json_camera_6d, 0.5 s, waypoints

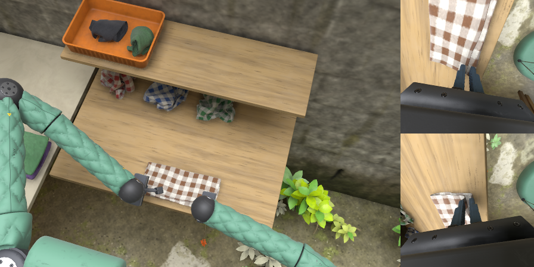R 33 276 1742, 10 12 99, -20 97 -10, 11. L -216 213 1772, 9 11 99, -26 96 -8, 11. Base. Camera 1705, 1 -46 -89
{"right": {"position": [0.033, 0.276, 1.742], "rotation": [0.975, 0.187, -0.117, -0.199, 0.975, -0.100], "gripper": 0.011}, "left": {"position": [-0.216, 0.213, 1.772], "rotation": [0.962, 0.246, -0.117, -0.256, 0.963, -0.078], "gripper": 0.011}, "base": [0.000, 0.000, 0.000]}

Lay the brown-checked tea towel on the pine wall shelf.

{"right": {"position": [0.028, 0.280, 1.719], "rotation": [0.996, 0.050, -0.079, -0.067, 0.969, -0.236], "gripper": 0.011}, "left": {"position": [-0.219, 0.219, 1.750], "rotation": [0.962, 0.246, -0.119, -0.267, 0.939, -0.219], "gripper": 0.011}, "base": [0.000, 0.000, 0.000]}
